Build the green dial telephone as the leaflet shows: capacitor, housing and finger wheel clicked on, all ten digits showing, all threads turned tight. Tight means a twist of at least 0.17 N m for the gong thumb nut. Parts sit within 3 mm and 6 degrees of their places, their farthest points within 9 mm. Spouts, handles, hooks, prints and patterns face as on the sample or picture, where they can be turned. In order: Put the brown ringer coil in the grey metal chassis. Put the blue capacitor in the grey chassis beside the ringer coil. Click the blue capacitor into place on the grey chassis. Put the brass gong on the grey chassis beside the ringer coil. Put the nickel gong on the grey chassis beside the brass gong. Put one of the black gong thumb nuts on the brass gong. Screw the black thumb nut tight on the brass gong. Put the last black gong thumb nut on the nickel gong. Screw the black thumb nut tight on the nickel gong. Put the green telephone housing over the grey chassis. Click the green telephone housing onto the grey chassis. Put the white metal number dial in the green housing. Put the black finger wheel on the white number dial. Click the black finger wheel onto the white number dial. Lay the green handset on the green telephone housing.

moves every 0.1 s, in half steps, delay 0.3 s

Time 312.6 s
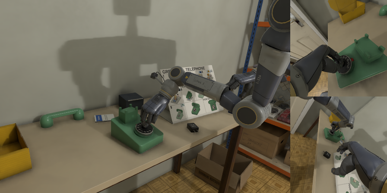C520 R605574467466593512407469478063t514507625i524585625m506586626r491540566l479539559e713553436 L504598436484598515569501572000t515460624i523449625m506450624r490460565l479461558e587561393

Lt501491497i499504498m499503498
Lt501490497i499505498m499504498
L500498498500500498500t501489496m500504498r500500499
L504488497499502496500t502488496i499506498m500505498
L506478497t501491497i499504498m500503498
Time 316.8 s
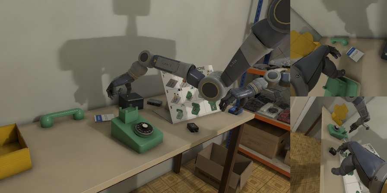C520 R605592467466593512407469478063t514507625i524585625m506586626r491540566l479539559e716551437 L472583472493599511599508493050t515486624i524421625m506421625r490460566l479461560e563547415

B511513500
L496502499 B519523500
B526531500
B531538500
B535544501
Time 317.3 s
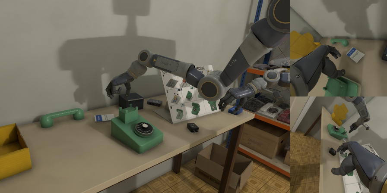C520 R602592467466593512408469478063t514507625i524585625m506586626r491540566l479539559e709551437 L469582472492599511599509494050t515486624i524421625m506421625r490460566l479461560e556547415

B538547501
B540548500
B539547500
B537545500
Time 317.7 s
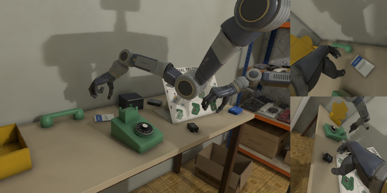C520 R577592468466593512407469478063t514507625i524585625m506586626r491540566l479539559e684551439 L444583473493599511599508494050t515486624i524421625m506421625r490460566l479461560e531547417

B534541500
B529536500
B523529500
B517520500
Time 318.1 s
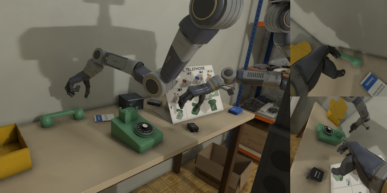C520 R550592470466593512407470478063t514507625i524585625m506586626r491540566l479539559e658551441 L417583475493599511599508494050t515486624i524421625m506421625r490460566l479461560e505547418

B509511500
hold
hold
hold
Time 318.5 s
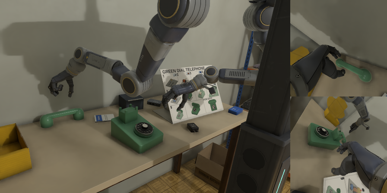C520 R534592471467593512407470478063t514507625i524585625m506586626r491540566l479539559e646550441 L401584476493599511600508494050t515486624i524421625m506421625r490460566l479461560e493548419

hold
hold
hold
hold
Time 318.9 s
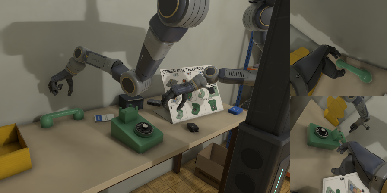C520 R536592471466593512407469478063t514507625i524585625m506586626r491540566l479539559e646551441 L403583476492599511599508494050t515486624i524421625m506421625r490460566l479461560e493547419

hold
hold
hold
L500502498500508502500
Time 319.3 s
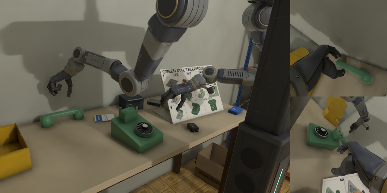C520 R535592471466593512407470478063t514507625i524585625m506586626r491540566l479539559e646551441 L402583476493599511599508494050t515486624i524421625m506421625r490460566l479461560e493547419

L500506498498518502500
L500510498496526503500
L500510498497532505500
L500512498497534505500
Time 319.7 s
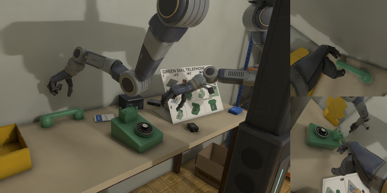C520 R535592471466593512407469478063t514507625i524585625m506586626r491540566l479539559e646551441 L402583476492599511599509491050t515486624i524421625m506421625r490460566l479461560e493548418

L500512498499534504500
L500512498499534504500
L500512498499534506500
L500512498499534506500
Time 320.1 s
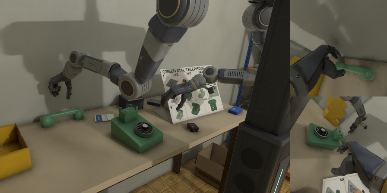C520 R535592471466593512407469478063t514507625i524585625m506586626r491540566l479539559e646551441 L402586476492599510594511469050t515486624i524421625m506421625r490460566l479461560e492549415

L500512498499534504500
L500510500499534504500
L500512500499534506500
L500526498499532506500
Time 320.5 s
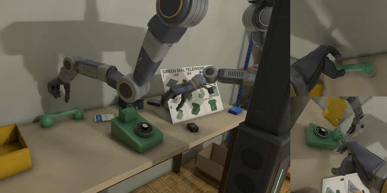C520 R535592471466593512407469478063t514507625i524585625m506586626r491540566l479539559e646551441 L401589476491599511582514445050t515486624i524421625m506421625r490460566l479461560e491550411

L500538498499528504500
L502542498498518502500
L502540500
L502524500
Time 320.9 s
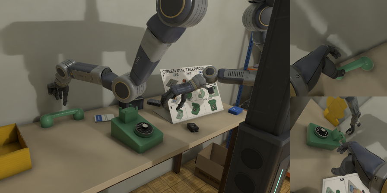C520 R535592471466593512407469478063t514507625i524585625m506586626r491540566l479539559e646551441 L401594476490599513563516424050t515486624i524421625m506421625r490460566l479461560e486549408

hold
hold
hold
hold
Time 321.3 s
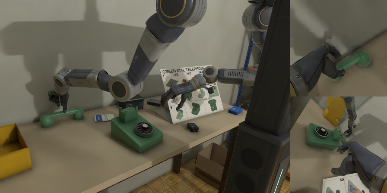C520 R535592471466593512407469478063t514507625i524585625m506586626r491540566l479539559e646551441 L401601476490599513559516421050t515486624i524421625m506421625r490460566l479461560e485549408

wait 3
L502498500
hold
hold
L502510500t500495500i500505500m500505500
L500522500
L500526500t500499500i500501500m500501500
L502524498t500493499i500503499m500502499l500500499
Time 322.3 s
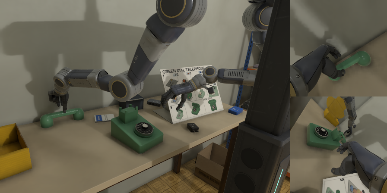C520 R535592471466593512407469478063t514507625i524585625m506586626r491540566l479539559e646551441 L401602476490599513559516421049t515485624i524422625m506421625r490460566l479461560e485549408

L502522498t500499500i500501500m500501500
L502518498t500492499i499505499m500505499r500500499
Lt501484497i499509499m500509498r500500497l500500498
L502500500t500501500i500499500m500500501r500500501l500500501
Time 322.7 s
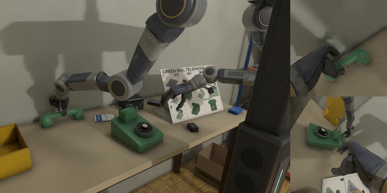C520 R535592471466593512407469478063t514507625i524585625m506586626r491540566l479539559e646551441 L401608476490599513559516421040t515480624i524425625m506425625r490460566l479461559e484548409

Lt500506501l500500501
Lt500500501i500500501m500500501r500499502l500500501
Lt501487498i500507499m500507498r500499498l500499498
Lt502476494i499513498m500512496r500500497l501500497
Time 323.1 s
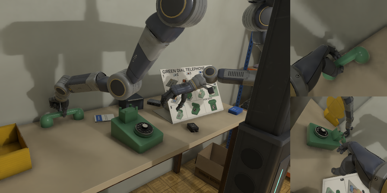C520 R535592471466593512407469478063t514507625i524585625m506586626r491540566l479539559e646551441 L400610476490599513559516421034t515477624i523428625m506428625r490460566l479461559e484548409

Lt499501500i500505500m500506500r499500500l500500501
Lt500496499i500503499m500503499l500500501
Lt501486496i499507498m500507498r500499499l500499499
Lt502475492i499510497m500509496r500500497
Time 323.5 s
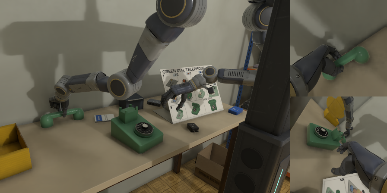C520 R535592471466593512407469478063t514507625i524585625m506586626r491540566l479539559e646551441 L400610476490599513559516421026t516472624i524431625m506431625r490460564l479461558e484548409

Lr500500497
Li499511497m499511496r500500497l501500498
Lr500500497l501499498
Ll500500498
